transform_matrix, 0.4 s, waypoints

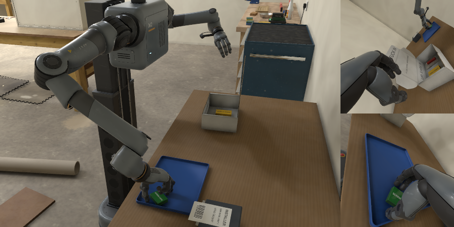R 316 -459 20, 1 1 -100, 56 83 2, 56, tips 17 9 123, 27 82 125, 6 82 125, -13 40 67. L 324 436 254, 45 -28 -85, -27 86 -43, 42, tips 17 -17 124, 26 -75 125, 6 -76 125, -15 -76 121. Base. Camera 660 -1161 741, -34 82 -47, 93 37 -2
right matrix: -0.828 0.561 0.010 0.316 0.561 0.828 0.012 -0.459 -0.002 0.016 -1.000 0.020; gripper: 0.056; thumb: 0.017 0.009 0.123; index: 0.027 0.082 0.125; middle: 0.006 0.082 0.125; ring: -0.013 0.040 0.067
left matrix: -0.853 -0.271 0.446 0.324 -0.422 0.861 -0.284 0.436 -0.306 -0.431 -0.849 0.254; gripper: 0.042; thumb: 0.017 -0.017 0.124; index: 0.026 -0.075 0.125; middle: 0.006 -0.076 0.125; ring: -0.015 -0.076 0.121
base: 0.000 0.000 0.000

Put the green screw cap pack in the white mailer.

right matrix: -0.827 0.562 0.015 0.313 0.562 0.827 0.024 -0.462 0.001 0.028 -1.000 0.016; gripper: 0.031; thumb: 0.017 0.017 0.123; index: 0.026 0.074 0.125; middle: 0.006 0.072 0.124; ring: -0.013 0.040 0.066
left matrix: -0.853 -0.270 0.446 0.325 -0.420 0.862 -0.282 0.435 -0.308 -0.428 -0.849 0.254; index: 0.026 -0.076 0.125; middle: 0.006 -0.075 0.125
